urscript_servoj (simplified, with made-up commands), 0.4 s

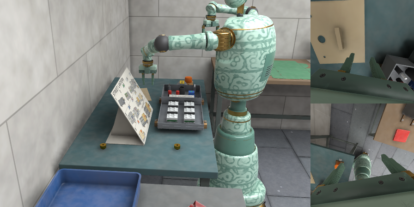R joints 125 71 -111 105 -118 117 -156, 420 -398 309, 1 0 -100, -50 -87 -1, 110. L joints 93 40 -111 82 116 -81 5, 520 264 97, -1 0 -100, -87 -49 1, 46. Torso joints 398. Base. Camera -667 1864 792, 53 -75 -39, -82 -58 0
right: servoj([2.1902, 1.2459, -1.9432, 1.8377, -2.0563, 2.0357, -2.7305])
right: rq_move(0)
left: servoj([1.6212, 0.6980, -1.9340, 1.4354, 2.0175, -1.4218, 0.0801])
left: rq_move(147)
set_torso([0.398])
set_base([0.000, 0.000, 0.0000])

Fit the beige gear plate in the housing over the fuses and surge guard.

right: servoj([2.1905, 1.2467, -1.9430, 1.8385, -2.0559, 2.0360, -2.7304])
left: servoj([1.5513, 0.5466, -1.9084, 1.1184, 2.0718, -1.4048, 0.1455])
set_base([0.000, 0.000, 0.0002])
